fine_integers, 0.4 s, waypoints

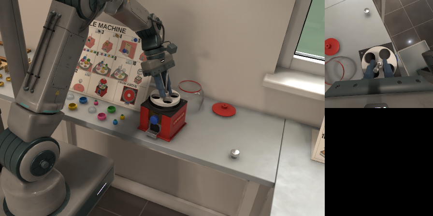R 224 467 149, 40 -13 -91, -32 -95 -1, 21. Base. Camera 535 -426 718, -28 78 -56, 92 38 7
22415,46655,14946,29643,-4912,6613,2103,0,0,0

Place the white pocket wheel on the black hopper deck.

22418,46682,14723,29713,-4945,6543,0,3,0,-4
